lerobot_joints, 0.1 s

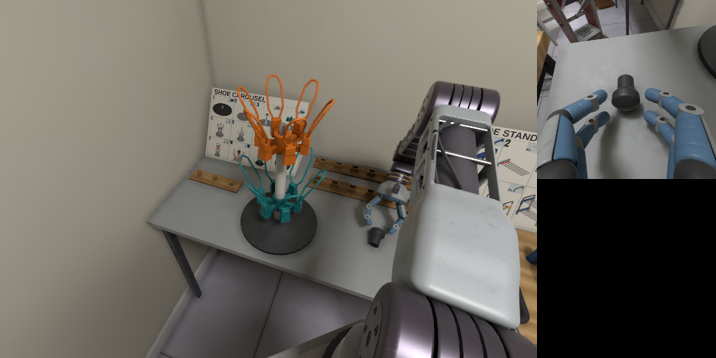R joints 45 78 65 2 83 -88, 604 -347 4, -48 54 -69, 75 66 0, 52, tips 18 -34 147, 18 34 147, -18 34 147, -18 -34 147. Torso joints 483. Base. Head -19 44. Camera 252 164 698, 68 -23 -69, -32 -95 0
{"j1.pos": 45.1, "j2.pos": 77.7, "j3.pos": 65.3, "j4.pos": 2.2, "j5.pos": 83.1, "j6.pos": -87.9, "grip.pos": 41, "thumb_x.pos": 18.3, "thumb_y.pos": -34.1, "thumb_z.pos": 146.5, "index_x.pos": 18.4, "index_y.pos": 33.7, "index_z.pos": 146.8, "middle_x.pos": -18.4, "middle_y.pos": 33.7, "middle_z.pos": 146.9, "ring_x.pos": -18.4, "ring_y.pos": -33.8, "ring_z.pos": 146.9, "t1.pos": 483.0, "forward.pos": 0.0, "left.pos": 0.0, "turn_left.pos": 0.0, "pan.pos": -18.9, "tilt.pos": 44.0}

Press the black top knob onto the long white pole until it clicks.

{"j1.pos": 45.0, "j2.pos": 77.9, "j3.pos": 68.0, "j4.pos": 2.3, "j5.pos": 80.1, "j6.pos": -87.9, "grip.pos": 41, "thumb_x.pos": 18.3, "thumb_y.pos": -34.2, "thumb_z.pos": 147.2, "index_x.pos": 18.4, "index_y.pos": 34.2, "index_z.pos": 147.0, "middle_x.pos": -18.4, "middle_y.pos": 34.2, "middle_z.pos": 147.1, "ring_x.pos": -18.4, "ring_y.pos": -34.3, "ring_z.pos": 147.1, "t1.pos": 483.0, "forward.pos": -0.1, "left.pos": -0.1, "turn_left.pos": 0.0, "pan.pos": -18.9, "tilt.pos": 44.0}
